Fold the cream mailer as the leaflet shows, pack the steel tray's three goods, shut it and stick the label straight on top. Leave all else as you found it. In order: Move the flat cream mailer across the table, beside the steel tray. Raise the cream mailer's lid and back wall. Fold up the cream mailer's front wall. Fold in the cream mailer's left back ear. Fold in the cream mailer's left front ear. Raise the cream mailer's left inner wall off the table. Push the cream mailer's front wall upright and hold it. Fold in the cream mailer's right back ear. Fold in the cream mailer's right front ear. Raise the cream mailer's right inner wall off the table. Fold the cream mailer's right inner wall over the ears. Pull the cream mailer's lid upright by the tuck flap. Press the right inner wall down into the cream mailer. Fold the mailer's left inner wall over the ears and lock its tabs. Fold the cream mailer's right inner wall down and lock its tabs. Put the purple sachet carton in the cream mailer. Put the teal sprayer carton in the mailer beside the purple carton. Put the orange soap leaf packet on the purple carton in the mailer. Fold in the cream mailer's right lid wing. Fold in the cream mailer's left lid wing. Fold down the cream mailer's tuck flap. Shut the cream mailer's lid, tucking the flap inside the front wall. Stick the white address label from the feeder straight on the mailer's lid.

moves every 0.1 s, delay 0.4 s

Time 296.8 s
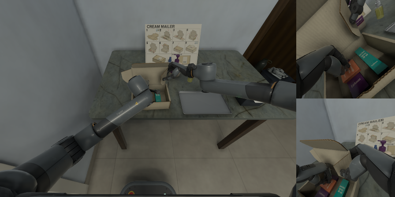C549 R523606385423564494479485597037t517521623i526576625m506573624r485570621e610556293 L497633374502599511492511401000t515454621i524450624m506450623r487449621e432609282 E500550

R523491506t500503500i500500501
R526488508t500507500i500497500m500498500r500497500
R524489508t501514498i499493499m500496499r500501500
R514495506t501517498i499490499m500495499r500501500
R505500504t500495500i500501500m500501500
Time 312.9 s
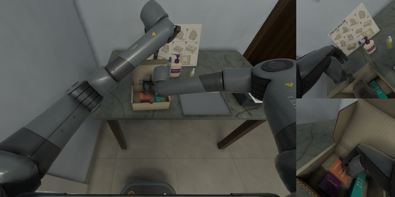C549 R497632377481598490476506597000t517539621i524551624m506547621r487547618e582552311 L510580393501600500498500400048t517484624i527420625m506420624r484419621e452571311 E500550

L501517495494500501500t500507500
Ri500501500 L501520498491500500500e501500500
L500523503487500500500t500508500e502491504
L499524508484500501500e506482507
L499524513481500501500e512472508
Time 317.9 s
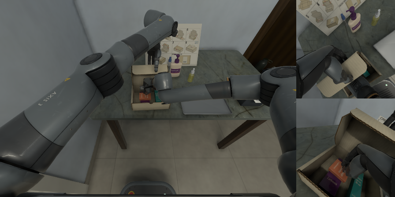C550 R497629374479598503476492597000t516539620i524551624m506551624r487552621e588555307 L511597385500583445500445417050t516488624i527420625m506422625r485423621e472548310 E500550

R514487475514496498500e525502483 L501497498510500500500t501493499i500503500m500502500r500502500
R519485475516495498500e529502478 L500498499507500500500t501494500i500504500
R524486476515494498500t501502500e530499475 L500500499t501494500m500502500r500502500
R529487478512493498500 Li500504500r500502500
R533488482507493497500t501502500i500500499 Lt500494500m500502500
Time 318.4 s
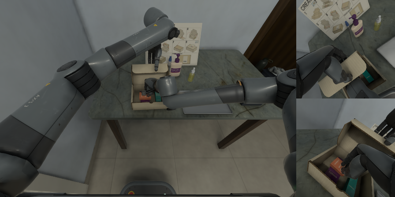C550 R501623366482597515473481594002t516533622i524552625m506551624r487552621e595554304 L511594385500592461500461408045t516484623i526422624m506422624r485426621e453556313 E500550

R527491487504494497500t500502501 Lt501493499i500504500r500502500
R513497494 Lm500502500
Rt500503501 Lt501493499r500502500
Rt500505500 Li500504499m500502500r500502500
Rt500506500 L500501500501500500500
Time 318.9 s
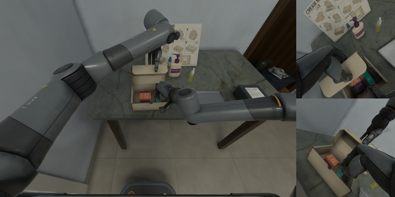C550 R516616355483593534461462584000t517535622i524550625m506551624r487552621e612552289 L511595385500593464501464407041t516482624i526425625m506425624r485428621e450558313 E500550

R500500500t501503499i500502500 L500500500t500495500i500502500
Rt501504499i500500499m500499500 Lt500496500m500499500
Ri500501500 Lt500497500i500501500
Rt501505499i500500499 Lt500498500
Ri500501500 Lt500499500i500500499
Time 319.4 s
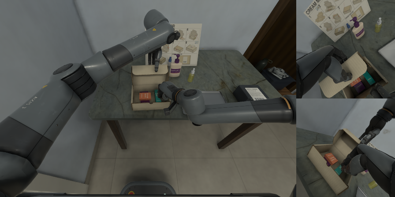C550 R517616354483593534459462583000t516538624i524549624m506551624r487552621e615551286 L511595385500594465501465406037t517480623i526426624m506427624r485430621e449558313 E500550

Rt501504499
hold
hold
Rt501503499 Li500500501
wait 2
Lt500499500
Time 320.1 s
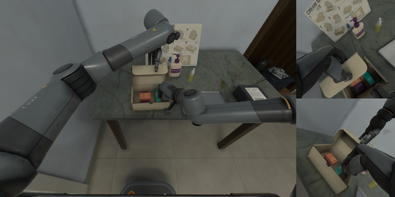C550 R517616354483593534459462583000t516538624i524549624m506550624r487552621e615551286 L511594385500594465501465406039t517481624i526426624m506426624r485430621e449558313 E500550

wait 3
Ri500502500
hold
Ri500502500
Ri500502500
Ri500502500
Ri500502500
Ri500502500
Ri500502500
Rt500503499i500502500
Ri500502500
Ri500502500
Ri500502500
Rt501503499i500502500
Ri500502500
Ri500502500
Ri500502500
R510500501499499500500t500501499i501507502m500502500r500502500
R532502502495497501500t500490500i501514502m500513501r499513501 L500501498501500500500
R549503503492495502500t500477501i503528502m500526502r498523501 L500501497502500500500
R555503503492494503500t500473500i503529500m500527500r498525500e517477465
R553504506491494503500r499515499e511477473
R547506511490494502500t500491499i501511498m500509499r499510499
R534508520489494503500
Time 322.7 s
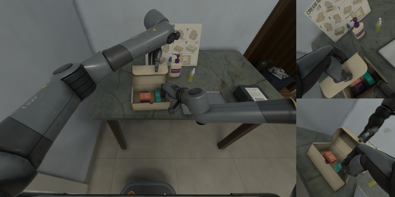C550 R527616355482594529457466584007t516533623i524556626m506558625r486559622e621546277 L511594384500594466501466406039t517482624i526426625m506426624r485430621e448558313 E500550

R517510531487493504500t501500500i500501499 L500502501
R505512540486492503500
R500514546486491503500
R497516548486492503500 Lt501499500i500499500m500499500r499494500
R492517545491495502500e460526543
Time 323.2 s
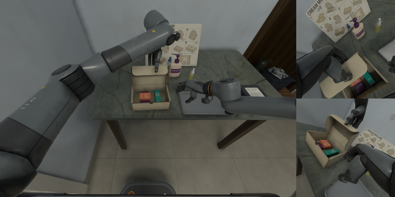C550 R549619359475596512450477583056t516510623i527583625m506582625r484582621e622538272 L511594384500594467501467406040t517482624i526426625m506426624r485430621e448558313 E500550

R490515535e476533525
R495509517
hold
R501500499 Lt500497499
hold
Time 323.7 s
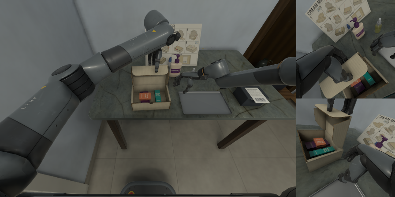C550 R548625382469594484438493578055t517511623i527582625m506582625r484583621e599538300 L512594384500594467501467406041t517483624i526425625m506425624r485426621e448558313 E500550

Lt500497499
L500500501
R503496492 Lt500497500
R507489480499499500500 L500500500t500497500
R504494491 L500500499
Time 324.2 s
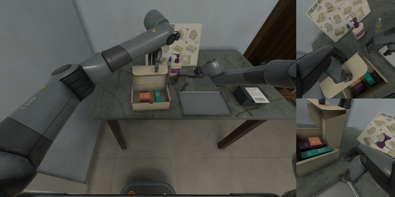C550 R546627387469594485439492579055t517511623i527582625m506582625r484583621e597542303 L511594384500594467501467406041t517483623i526425625m506425624r485424621e448558313 E500550

R495508517
R486518530 L499502501t500497500
R481519529 L499505501501500499500
R477514517 L500506497502500500500t501497500
R472508502 L500506495503500500500
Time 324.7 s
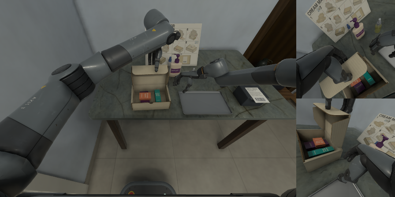C550 R548625384469594484438493578055t517511623i527582625m506582625r484583621e597541303 L511593384500594467501467406040t516481623i526425625m506425624r485424621e448558314 E500550

R472504494 L500506493504500500500
R477503492 L500507491506500500500
R485502490 L500506491508500500500
R493501489 L500505490508500500500t501498501
R498499491 L501505489509500500500
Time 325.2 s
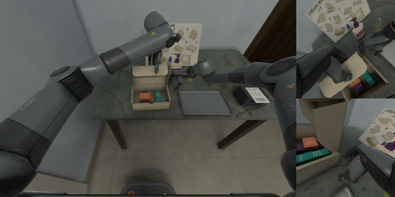C550 R536633392469594483438493578055t517511623i527582625m506582625r484583621e587549308 L511596383500595470500470405040t517481623i526425625m506425624r485424621e445561313 E500550

L501506487511500500500
R500500499500500500500 L500506490509500500500t500499500
L500504496
hold
Ri500499500 Lt500500499i500501500
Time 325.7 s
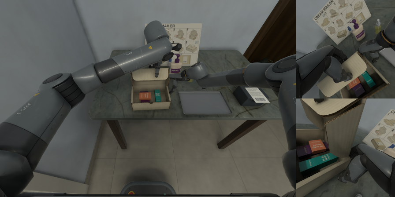C550 R530633387469594484438493578055t517511623i527583625m506582625r484583621e590547307 L512597378500598483500483402039t517481624i526425625m506425624r485424621e438565311 E500550

hold
Ri500498500
L500501500
R499500499 Lt500500501
hold
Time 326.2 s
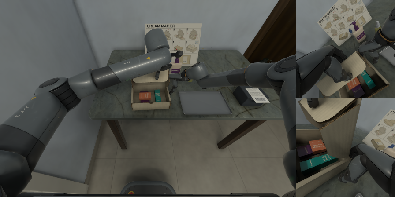C550 R530633387469594484438493578056t517511623i527583625m506582625r484583621e590546307 L512599376500600490500490400039t517481624i526425625m506425624r485424621e435568310 E500550

hold
L500502499
Ri500498500 L500507496496500500500t500506499i501494499m500494500r499494500
L500513493493500500500t500513499i501487499m500488500r499489500
L501516491494500500500t500519499i502482499m500485500r499486500
